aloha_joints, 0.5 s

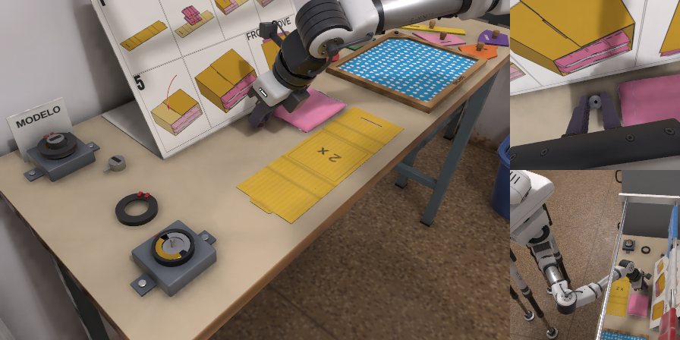R joints 37 90 -101 114 -121 64 63, 762 192 18, 45 19 -87, 38 -92 0, 19. Torso joints 566. Camera 188 485 430, 69 -34 -64, -43 -90 2
[0.641, 1.571, -1.766, 1.983, -2.105, 1.120, 1.101, 0.17, 0.566]

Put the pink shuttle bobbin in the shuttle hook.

[0.617, 1.647, -1.680, 2.047, -2.008, 1.177, 1.114, 0.00, 0.569]
